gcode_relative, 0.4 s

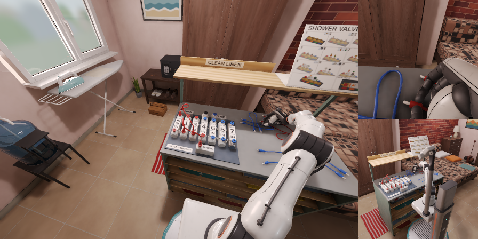R 842 -320 859, 18 41 -90, 93 -37 2, 0, tips 25 50 155, 27 78 156, 9 62 90, -14 59 81, -31 59 73. Base. Head 14 43. Camera 22 174 1541, 71 17 -69, 23 -97 0

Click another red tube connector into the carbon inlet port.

G91 G1 X-0.9 Y-0.5 Z4.2 A0.0 B0.0 C0.0 S0.3
M100 (middle) 0.0 1.3 -1.1
M100 (ring) 0.4 1.4 -0.9
